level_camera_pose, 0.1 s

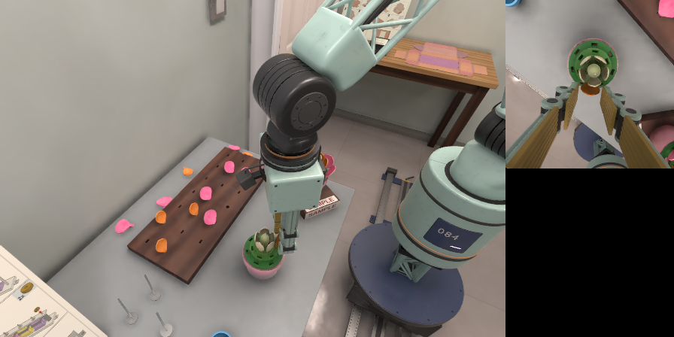R 81 516 341, 7 100 3, -12 -2 99, 40. Camera 636, 2 68 73, 100 -3 0
R520629335507600503488498599040

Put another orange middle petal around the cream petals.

R521627336507600503488498599040
